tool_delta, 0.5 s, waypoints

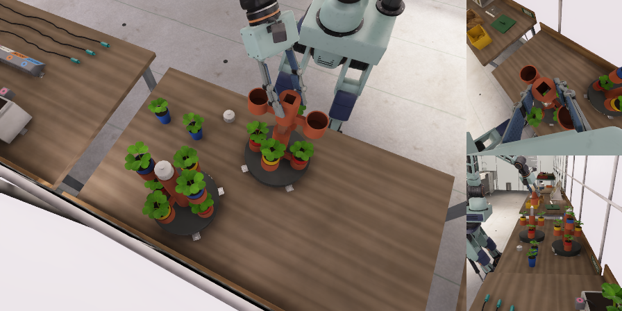R 101 572 387, 32 79 -52, -85 0 -52, 48. Base. Camera 949, -4 91 41, 100 5 0

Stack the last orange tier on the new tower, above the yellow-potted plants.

R489483486502500499495 B500500500
